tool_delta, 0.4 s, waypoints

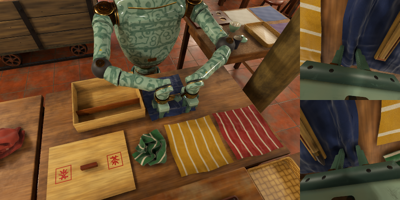R 75 800 516, 0 100 0, 27 0 -96, 33. L 219 800 553, 0 100 0, -28 0 96, 34. Base. Camera 813, 2 80 60, 100 -3 0

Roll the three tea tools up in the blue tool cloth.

R500500503500500500493 L500500503500500500491 B500500500
